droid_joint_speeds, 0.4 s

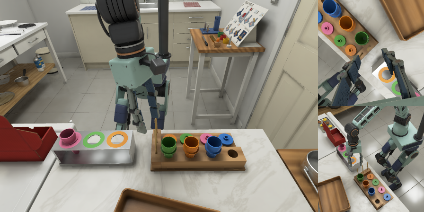R joints -32 24 -13 90 15 62 -61, 520 233 201, 6 16 -99, 96 -27 1, 57. Torso joints 352. Camera 852 359 533, -75 -21 -63, -25 97 -2

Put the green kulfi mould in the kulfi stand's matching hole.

[-0.15, 0.21, 0.10, 0.04, 0.01, -0.28, 0.19, 0.59, 0.000]
